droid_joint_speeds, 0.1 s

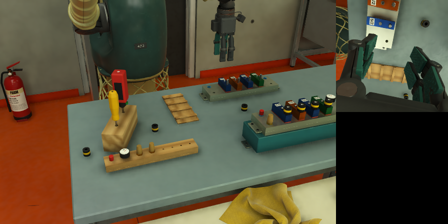R joints 120 6 79 97 119 80 3, 597 235 201, 1 1 -100, 99 -13 0, 60. Torso joints 555. Base. Camera 1681 -320 677, -82 25 -52, 30 95 -2

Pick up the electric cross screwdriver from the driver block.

[0.09, 0.41, -0.05, 0.22, 0.04, 0.08, 0.00, 0.46, 0.000, 0.000, 0.000, 0.00]
